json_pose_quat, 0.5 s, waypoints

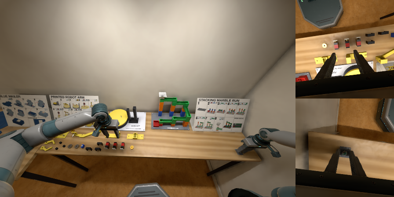R 355 -718 24, 0 0 -100, 9 100 0, 32. L 463 211 168, 0 0 -100, 9 100 0, 60. Base. Camera 137 -7 816, 72 -4 -69, -6 -100 0
{"right": {"position": [0.355, -0.718, 0.024], "rotation": [0.002, -0.046, -0.999, -0.002], "gripper": 0.032}, "left": {"position": [0.463, 0.211, 0.168], "rotation": [0.000, 0.045, 0.999, -0.001], "gripper": 0.060}, "base": [0.000, 0.000, 0.000]}

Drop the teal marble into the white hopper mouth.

{"right": {"position": [0.356, -0.719, 0.021], "gripper": 0.000}, "left": {"rotation": [0.000, 0.044, 0.999, -0.001]}}
